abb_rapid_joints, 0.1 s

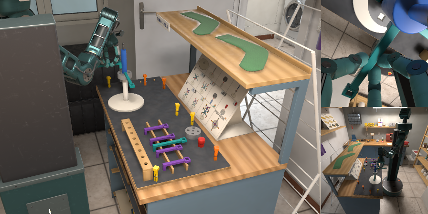R joints 50 38 97 31 -104 146, 442 -343 244, 1 0 -100, -100 0 -1, 12, tips 0 -18 153, 11 6 152, -10 6 152. Torso joints 786. Base. Camera -940 -52 834, 80 -32 -51, -36 -93 1
MoveAbsJ [50.0,38.1,96.8,30.7,-103.9,146.2], vmax, fine, tool0;
g_MoveTo 11.7;
Set_thumb [0.0,-18.3,152.6];
Set_index [11.0,6.4,151.8];
Set_middle [-9.9,5.7,152.3];
Set_torso [786.5];
Set_base [0.0,0.0,0.0];

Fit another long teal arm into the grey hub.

MoveAbsJ [49.2,36.5,94.8,30.2,-98.6,146.1], vmax, fine, tool0;
g_MoveTo 0.0;
Set_thumb [0.0,-10.4,149.0];
Set_index [9.2,3.2,150.3];
Set_middle [-6.7,0.1,150.1];
Set_base [0.2,0.0,0.0];
